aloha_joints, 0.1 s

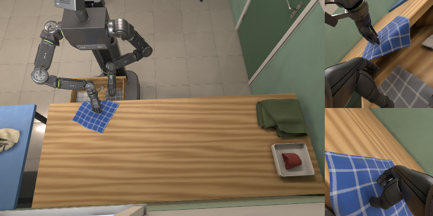R joints 79 19 -119 107 28 -65 103, 453 0 792, -1 0 -100, 98 20 -1, 37, tips 13 18 104, 17 68 105, 3 67 105, -11 65 103, -23 66 92. L joints -13 30 -53 130 -30 -71 57, 299 71 762, 14 -1 -99, -98 11 -14, 75, tips 12 5 105, 18 -83 106, 4 -83 105, -11 -83 102, -23 -82 89. Torso joints 723. Base. Camera 1063 432 2217, -38 2 -92, 5 100 0
[-0.223, 0.530, -0.918, 2.274, -0.517, -1.245, 0.988, 0.93, 0.012, 0.005, 0.105, 0.018, -0.083, 0.106, 0.004, -0.083, 0.105, -0.011, -0.083, 0.102, -0.023, -0.082, 0.089, 1.379, 0.333, -2.078, 1.867, 0.485, -1.139, 1.792, 0.46, 0.013, 0.018, 0.104, 0.017, 0.068, 0.105, 0.003, 0.067, 0.105, -0.011, 0.065, 0.103, -0.023, 0.066, 0.092, 0.723, 0.000, 0.000, 0.000]

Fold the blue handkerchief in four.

[-0.223, 0.530, -0.918, 2.275, -0.516, -1.245, 0.987, 0.92, 0.012, 0.005, 0.105, 0.018, -0.083, 0.106, 0.004, -0.083, 0.105, -0.011, -0.083, 0.102, -0.023, -0.084, 0.089, 1.397, 0.334, -2.100, 1.860, 0.493, -1.067, 1.738, 0.43, 0.013, 0.016, 0.104, 0.018, 0.063, 0.105, 0.003, 0.065, 0.105, -0.011, 0.061, 0.103, -0.023, 0.062, 0.092, 0.723, 0.000, 0.000, 0.000]
